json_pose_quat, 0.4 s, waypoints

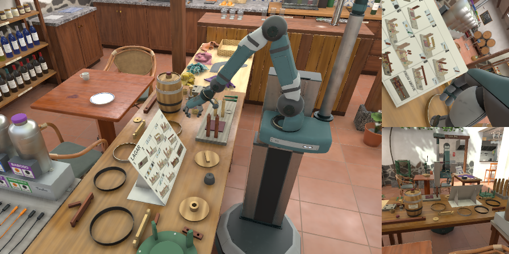R 27 -460 251, -26 -8 -96, 27 -96 0, 31, tips 15 24 125, 21 70 125, 4 70 125. Base. Camera 1223 -97 1049, -78 -25 -57, -30 95 0
{"arm": {"position": [0.027, -0.460, 0.251], "rotation": [0.020, 0.981, 0.137, -0.136], "gripper": 0.031, "thumb": [0.015, 0.024, 0.125], "index": [0.021, 0.070, 0.125], "middle": [0.004, 0.070, 0.125]}, "base": [0.000, 0.000, 0.000]}

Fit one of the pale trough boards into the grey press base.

{"arm": {"position": [0.028, -0.460, 0.250], "thumb": [0.015, 0.023, 0.125], "index": [0.021, 0.070, 0.126], "middle": [0.004, 0.071, 0.124]}, "base": [0.127, 0.006, 0.099]}
